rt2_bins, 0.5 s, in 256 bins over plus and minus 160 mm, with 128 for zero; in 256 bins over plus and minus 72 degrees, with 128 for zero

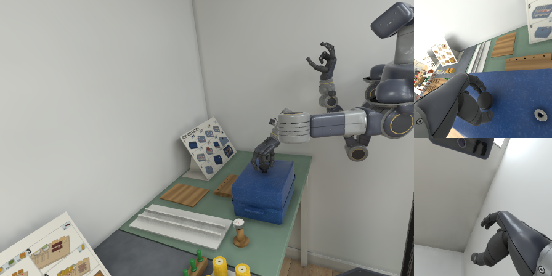R 337 -155 630, 66 13 74, -69 -26 67, 67, tips 15 6 124, 23 88 126, 6 88 125, -10 40 66, -22 39 60. L 510 150 185, 0 0 -100, -76 -65 0, 50, tips 15 -14 125, 23 -79 125, 6 -79 125, -10 -40 66, -21 -39 60. Base. Camera 186 1110 694, 50 -80 -33, -86 -49 -13

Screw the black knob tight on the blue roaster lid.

0 128 129 128 128 128 128 77 128 128 128 128 128 128 128 128 128 128 128 128 128 128 128 129 128 128 128 128 125 151 128 124 128 128 132 128 128 131 128 128 128 128 128 128 128 128 128 128
